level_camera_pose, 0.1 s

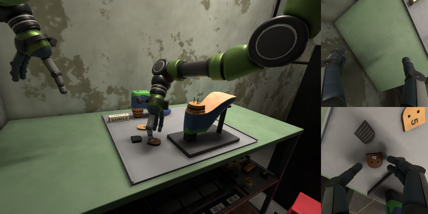R -1 285 523, 0 100 0, 31 0 95, 57, tips 0 -37 145, 12 36 147, -12 37 147. L -366 114 469, -15 97 20, 98 18 -13, 126, tips 0 75 145, 12 -74 147, -12 -74 147. Base. Camera 342, 3 33 94, 100 -9 0
R500571381500600500531500595057t500500500i500500500m500500500 L409529367485597520598518487126t500500500i500500500m500500500 B500500500

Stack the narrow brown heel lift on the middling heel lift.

R500575381500600501530499595057m500501500
